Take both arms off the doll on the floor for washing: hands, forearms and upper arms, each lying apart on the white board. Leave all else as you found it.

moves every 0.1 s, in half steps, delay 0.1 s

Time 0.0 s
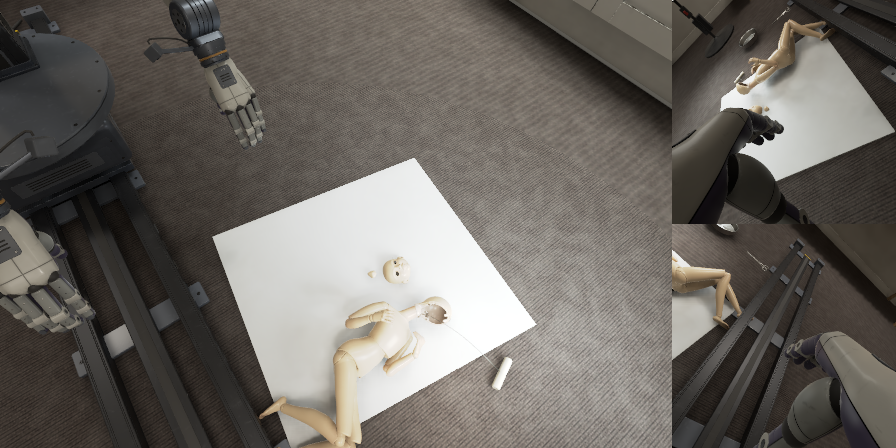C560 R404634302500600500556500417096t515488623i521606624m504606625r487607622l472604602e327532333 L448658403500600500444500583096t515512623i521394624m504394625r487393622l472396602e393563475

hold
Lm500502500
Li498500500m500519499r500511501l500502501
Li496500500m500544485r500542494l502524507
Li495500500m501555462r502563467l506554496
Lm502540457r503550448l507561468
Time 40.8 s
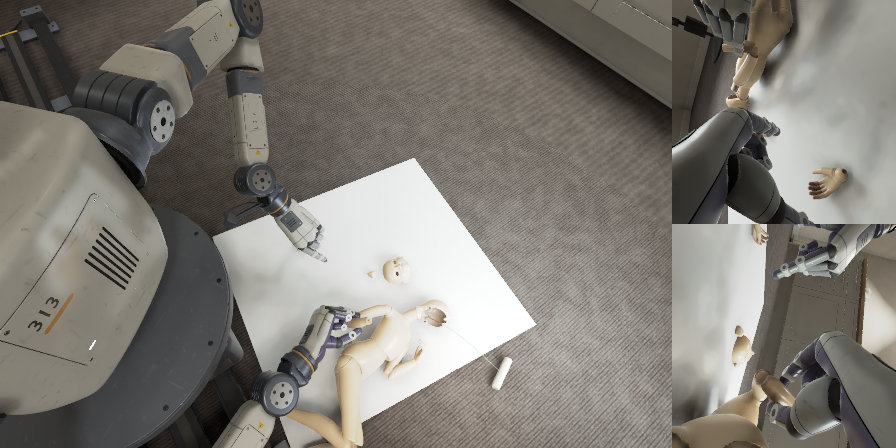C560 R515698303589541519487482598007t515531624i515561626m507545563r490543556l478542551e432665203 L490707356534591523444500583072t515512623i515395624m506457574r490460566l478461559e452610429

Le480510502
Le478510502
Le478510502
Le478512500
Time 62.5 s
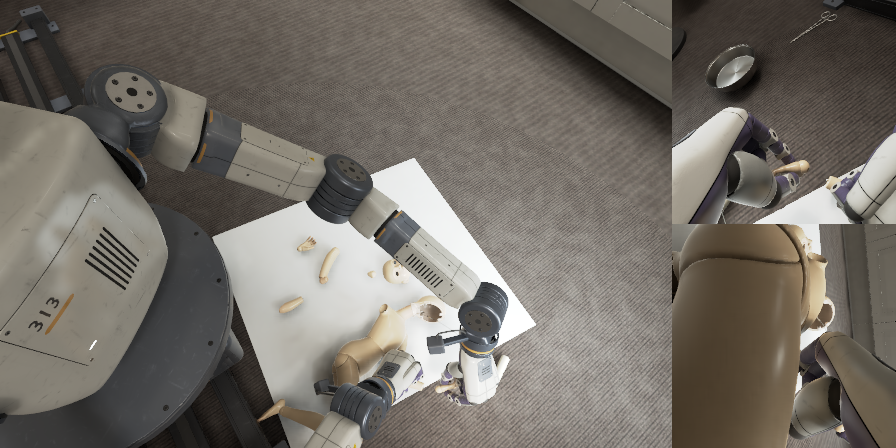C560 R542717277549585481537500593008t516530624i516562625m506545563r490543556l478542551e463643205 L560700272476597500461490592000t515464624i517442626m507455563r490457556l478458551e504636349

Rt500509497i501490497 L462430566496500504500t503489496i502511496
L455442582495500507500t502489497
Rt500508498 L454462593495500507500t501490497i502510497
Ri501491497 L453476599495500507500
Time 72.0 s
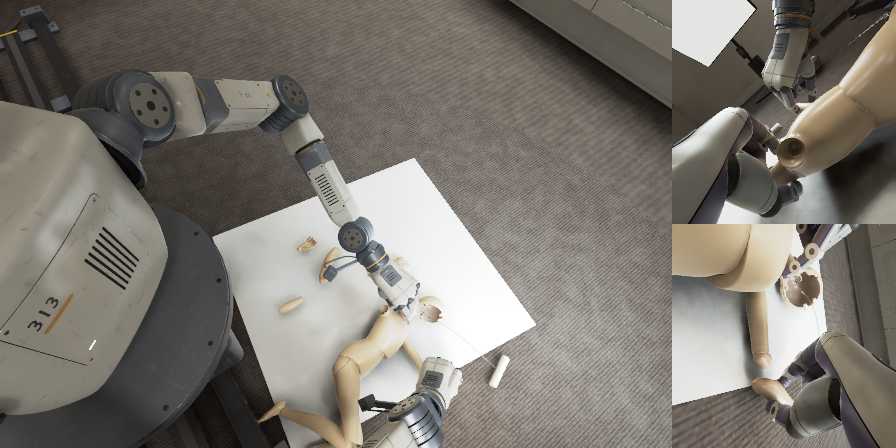C560 R560715274543589487528500596006t517532624i515562625m507545563r490542556l478542551e475633216 L543713311534587465447549569014t515473624i515433626m506455562r490457556l478459551e474642404

hold
R498498500
hold
hold
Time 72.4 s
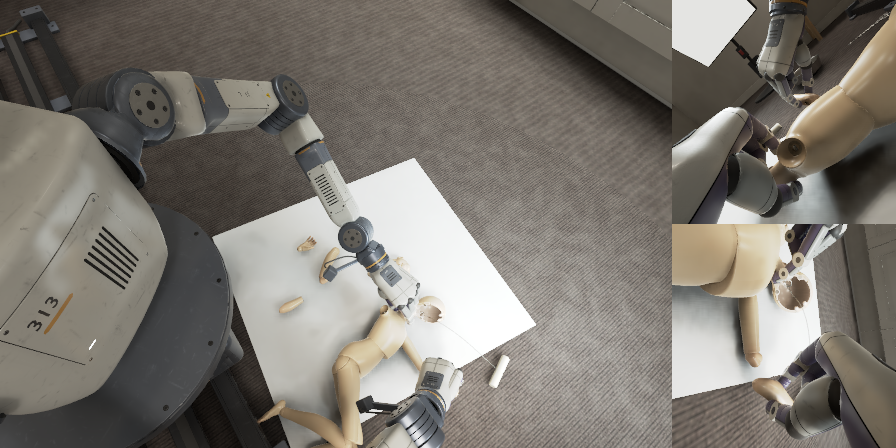C560 R559711273543589487528500596006t517532624i515562625m507545563r490542556l478542551e476629212 L543713311534587465447549569014t515473624i515433626m506455562r490457556l478459551e474642403

R486476499t501525490i505473488
R470452497500498500500t500520493i504478491
R448432499500494500500t499516495i503481493
R428432507500488504500t500513496i503484494
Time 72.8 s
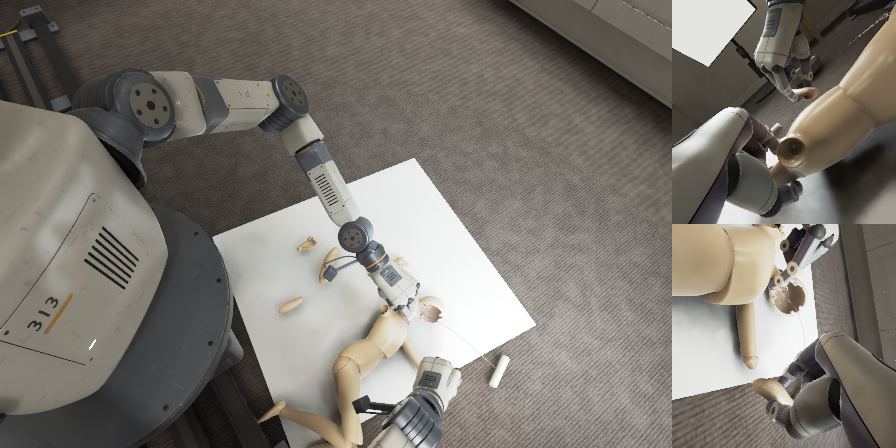C560 R556706272544589487528500596007t516531624i516562625m507545563r490542556l478542551e476625208 L543713311534587465447549569014t515473624i515433626m506455562r490457556l478459551e474642403

R415438518501484506500t500512497i502486496
R406448527501480506500t501511497i502488496
R401462533501480506500t501510498i501489497e485478463
R397474540501480506500i502490497e487486473
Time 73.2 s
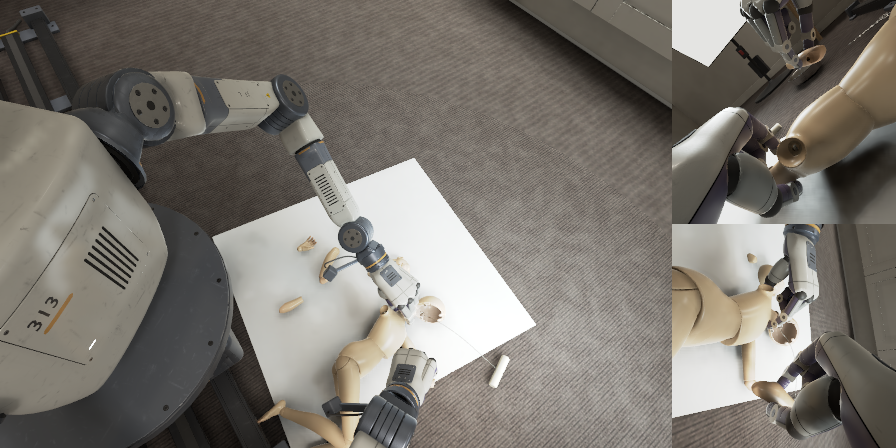C560 R540694276543590492518500598008t515530624i515562625m507545563r490542556l478542551e472617196 L543713311534587465447549569014t515473624i515433626m506455562r490457556l478459551e474642403

R398486544501480506500t501509497
R398496545501480506500i502491497
R400506547501480506500i501491497
R400516549501480506500t501509498
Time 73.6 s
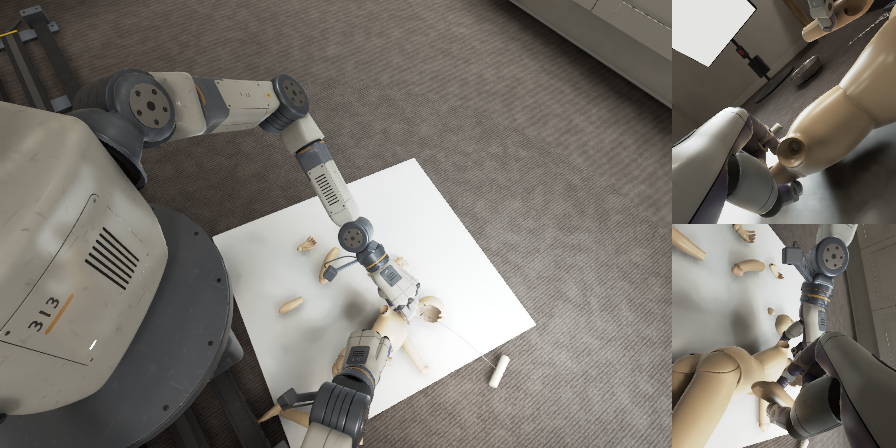C560 R519690284540591498504501600008t515530624i516562625m507545563r490542556l478542551e469617191 L543713311534587465447549569014t515473624i515433626m506455562r490457556l478459551e474642404

R402528549499482506500
R408538549499482506500i501492498
R416552546501480506500
R424564543501480506500
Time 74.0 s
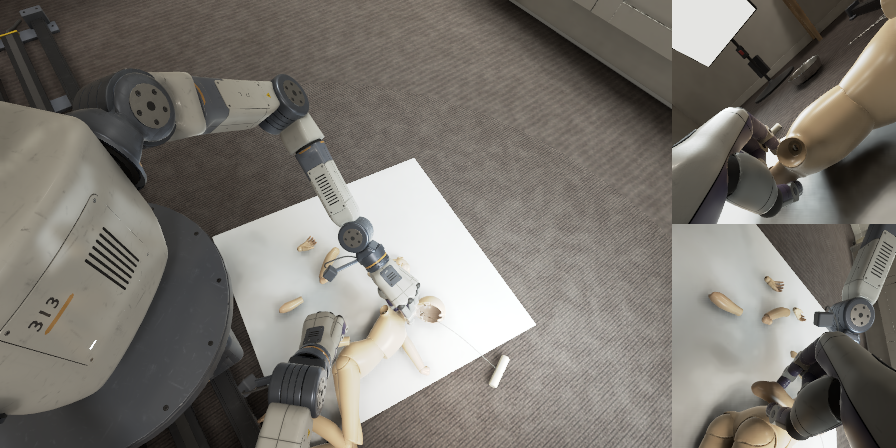C560 R499695294537593502491501600008t515530624i515562625m507545563r490542556l478542551e468624193 L543713311534587465447549569014t515473624i515433626m506455562r490457556l478459551e474642404

R439576534500484504500e495546533
R454576526500488502500e493544531
R471566515e490538523
R487550507
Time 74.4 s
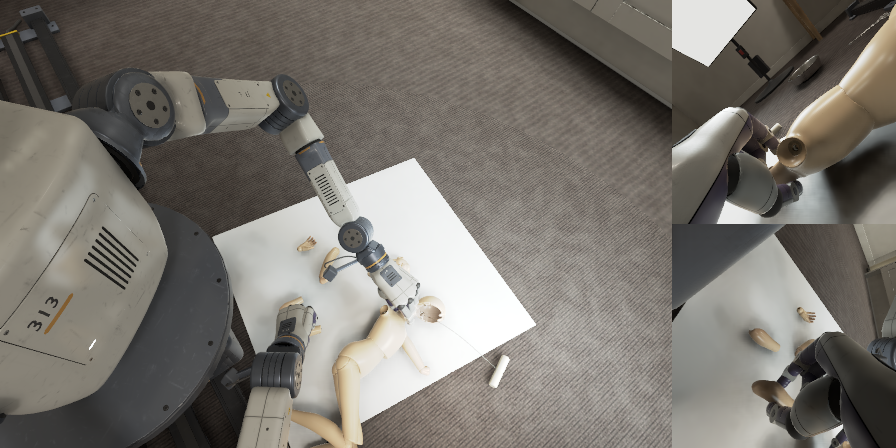C560 R486710302534594507479500598008t515530624i515562626m507545563r490542556l478542551e467633200 L543713311534587465447549569013t515473624i515433626m506455562r490457556l478459551e474642403

R494536505
R498528502
R498516500
hold
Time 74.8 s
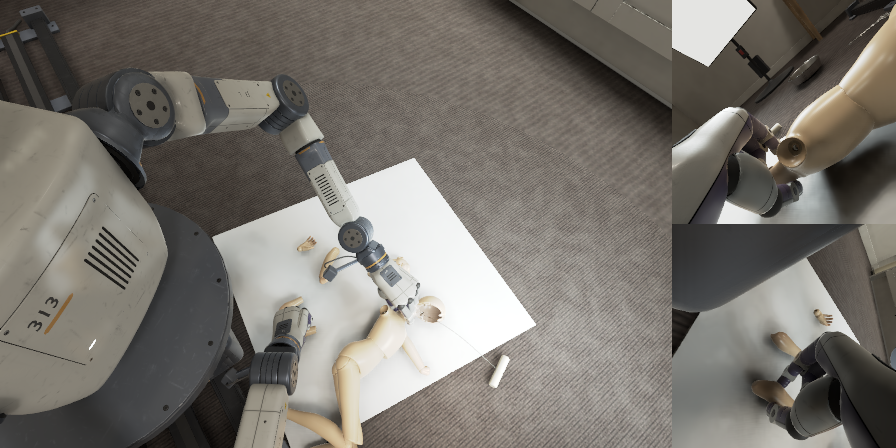C560 R484718303533594507478500598008t515530624i515562626m507545563r490542556l478542551e465639203 L543713311534587465447549569013t515473624i515433626m506455562r490457556l478459551e474642404

Rt502507498
hold
hold
R500502498t501504500i501496499
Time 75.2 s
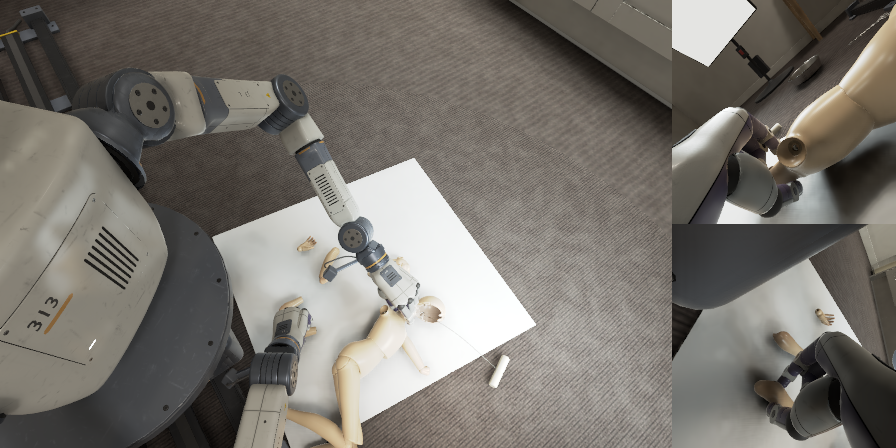C560 R484719303534594507478500598009t515530624i515562626m507545563r490542556l478542551e465639203 L543713311534587465447549569013t515473624i515433626m506455562r490457556l478459551e474642403

Rt500501500i500501500
R500500498t500498500i500502500
R502494498t500496500i500504500
R504472496t500491500i500509500m500500502r500499502l500499501
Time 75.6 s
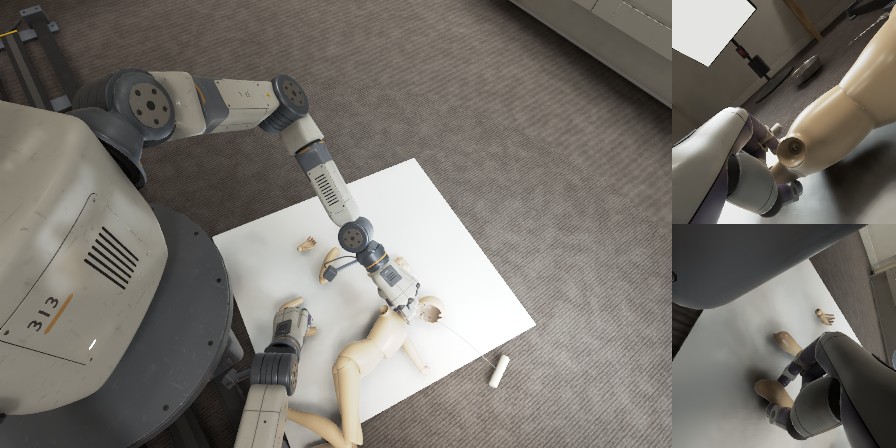C560 R484719303533594507478500598010t515529624i515564626m507545563r490542556l478542551e465639203 L543713311534587465447549569013t515473624i515433626m506455562r490457556l478459551e474642403

R507446493502502502500t500493500m500497504r500497503l501497503
R519436490505512508500t500496500i499505500m500498508r500498506l501498505
R533440489505524514500i500501500m500499507r500499504l501499503
R543448486508532517500m500501506r500500503l501500502
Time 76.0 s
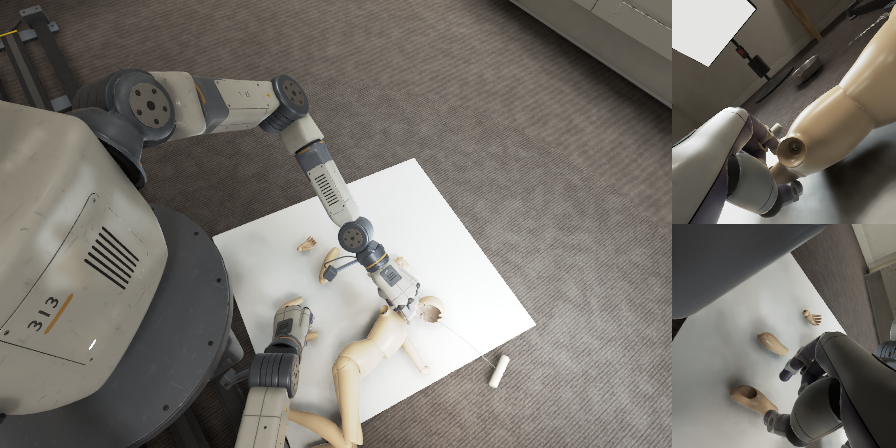C560 R486710302532594508481498598021t515521624i515573626m507542567r490540559l478539554e466634199 L543713311534587465447549569013t515473624i515433626m506455562r490457556l478459551e474642403

R549452485508534517500m500501504r500500502l500500502
R553458483508534517500r500500502l500500502
R557462483508532517500r500500502l500500502
R561466482510534517500r500500502
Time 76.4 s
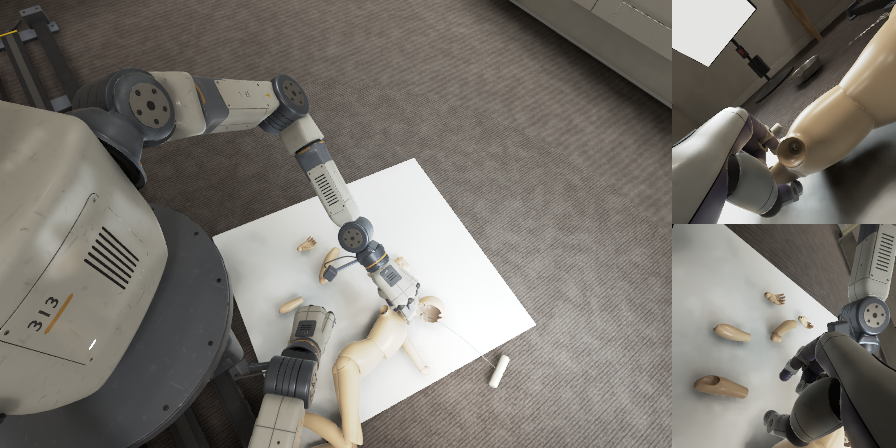C560 R495700299522597506505493600022t515521624i515573626m507543574r490540563l478539557e466631195 L543713311534587465447549569013t515473624i515433626m506455562r490457556l478459551e474642404

R563470482510534517500r500500502l500500502
R563474482510534517500
R567476482508532517500
R567480484508532517500r500500501
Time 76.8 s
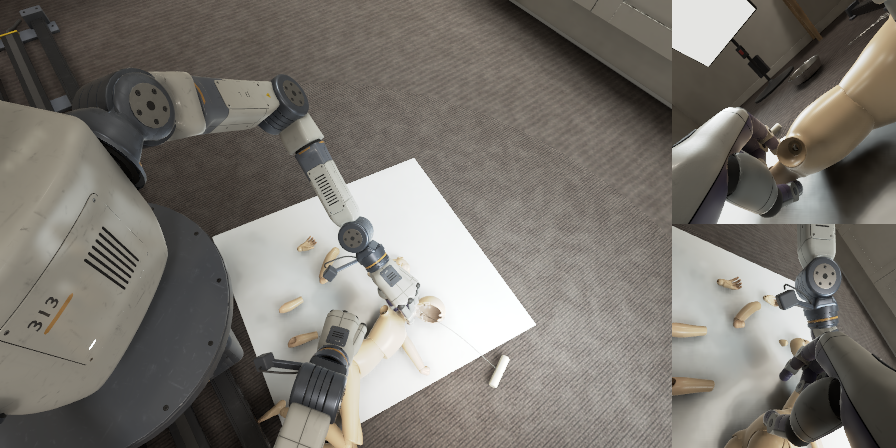C560 R507694295511599509530488595022t515521624i515573626m507543574r490540565l478539559e466628194 L543713311534587465447549569013t515473624i515433626m506455562r490457556l478459551e474642404

R567482484508534517500e511492509
R567488484508534517500e511492511
R569490484510534517500e511494513
R567496486510532517500
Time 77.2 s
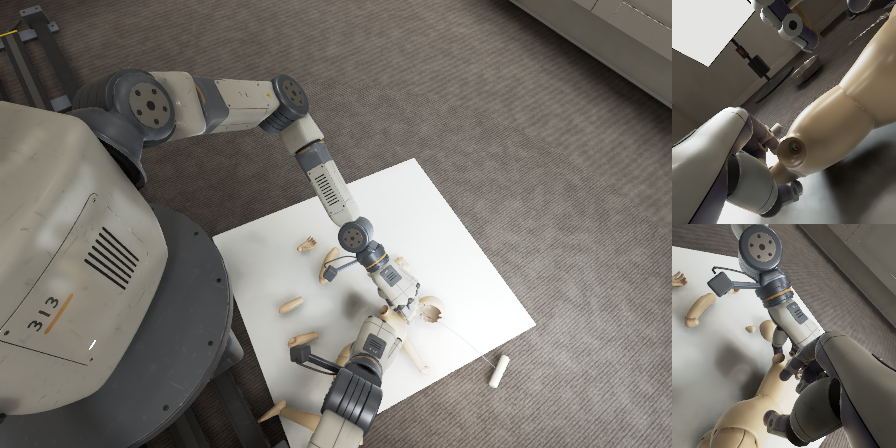C560 R520690292500599513553489584022t515521624i515573626m507543574r490540566l478539559e468627196 L543713311534587465447549569013t515473624i515433626m506455562r490457556l478459551e474642404

R571500483508534517500
R569506486508534517500
R567512488508534517500
R565522488508534517500
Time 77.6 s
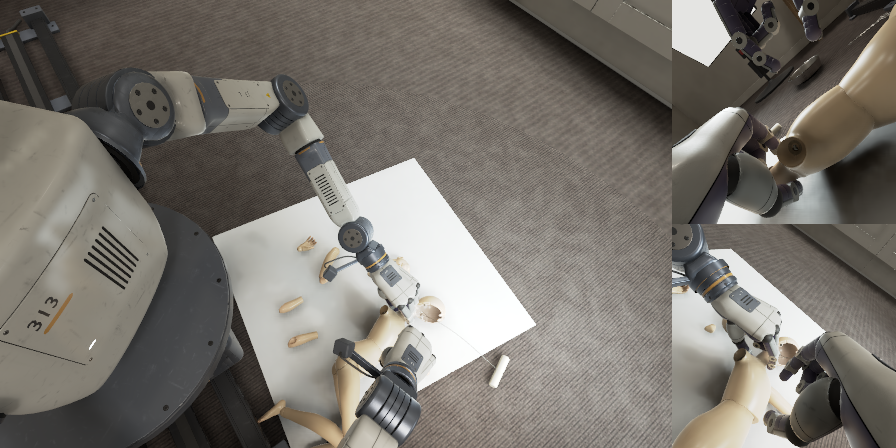C560 R534690289491598520572492569022t515521624i515573626m507543574r490540566l478539559e470627200 L543713311534587465447549569013t515473624i515433626m506455562r490457556l478459551e474642403

R560532493507532515500
R550548497507528513500
R538560503505524512500
R523564506503514506500 Lt502469488
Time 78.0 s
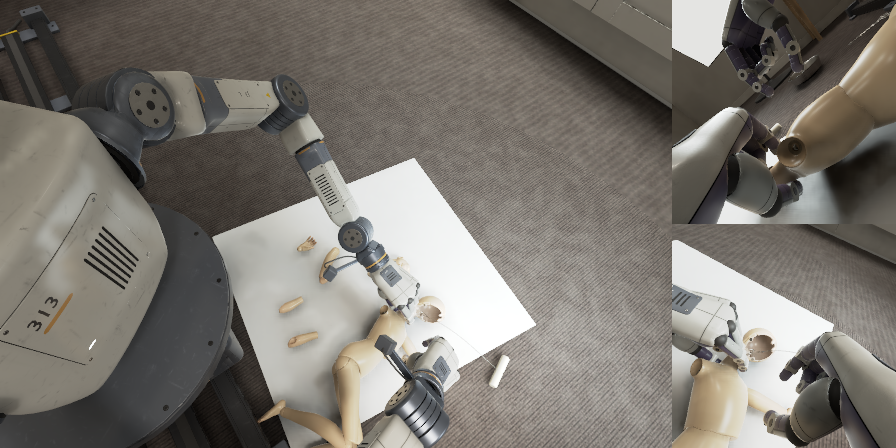C560 R546696288485595528586498551022t515521624i515573626m507543574r490540566l478539559e473631209 L543713311534587465447549569013t515473624i515433626m506455562r490457556l478459551e474642403

R509556509e501522536
R503534506
hold
hold
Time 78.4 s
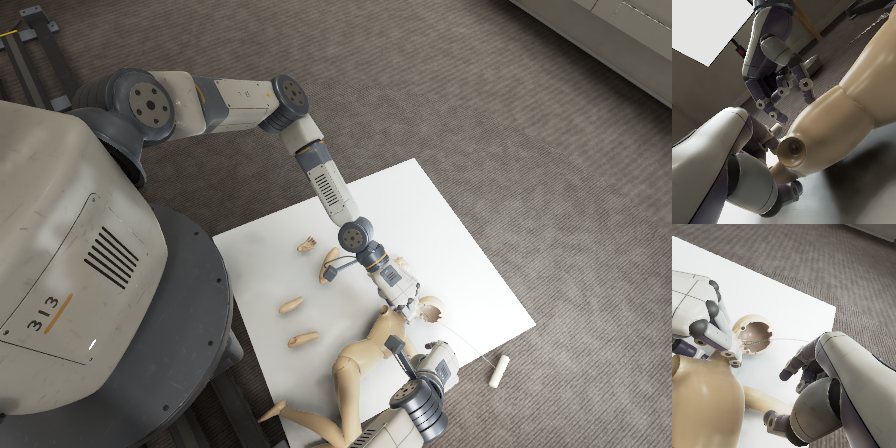C560 R549707289484594530589501545022t515521624i515573626m507543574r490540566l478539559e473636216 L543713311534587465447549569013t515473624i515433626m506455562r490457556l478459551e474642403

hold
R497518508500498500500
R495538514500496500500
R492546519500496500500
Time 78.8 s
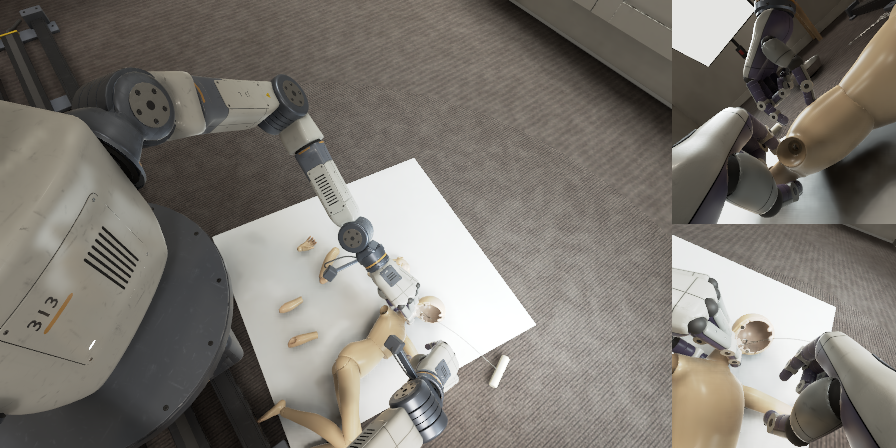C560 R549708290484594530589500546022t515521624i515573626m507543574r490540566l478539559e473637217 L543713311534587465447549569013t515473624i515433626m506455562r490457556l478459551e474642403

R495540514
R495534511500498500500
R495528509
R496518504
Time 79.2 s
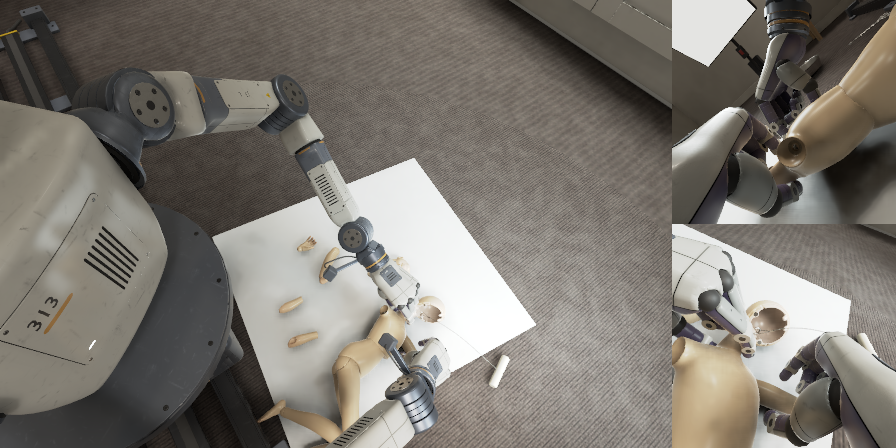C560 R548717293483594530588500548022t515521624i515573626m507543574r490540566l478539559e472641224 L543713311534587465447549569013t515472624i515433626m506455562r490457556l478459551e474642403

hold
hold
hold
Rt501505500i500494499
hold
